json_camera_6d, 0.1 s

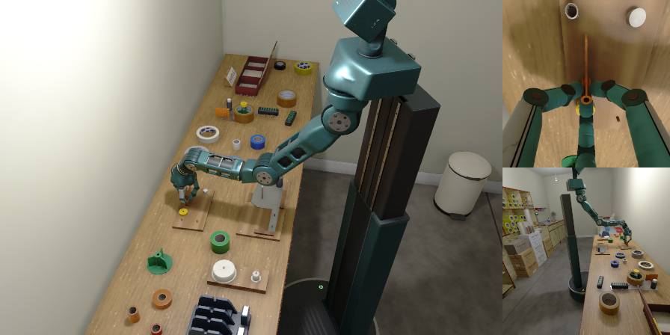R -254 117 1738, -1 75 66, 79 41 -46, 10, tips 0 -13 152, 12 7 153, -12 7 153. Base. Camera 1290, 1 -75 -66
{"arm": {"position": [-0.254, 0.117, 1.738], "rotation": [0.617, -0.513, 0.597, 0.787, 0.412, -0.460], "gripper": 0.010, "thumb": [0.000, -0.013, 0.152], "index": [0.012, 0.007, 0.153], "middle": [-0.012, 0.007, 0.153]}, "base": [0.000, 0.000, 0.000]}

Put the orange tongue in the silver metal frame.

{"arm": {"position": [-0.254, 0.116, 1.737], "rotation": [0.617, -0.513, 0.597, 0.787, 0.412, -0.460], "gripper": 0.000, "thumb": [0.000, -0.004, 0.147], "index": [0.000, 0.000, 0.145], "middle": [0.000, 0.000, 0.145]}, "base": [0.000, 0.000, 0.000]}
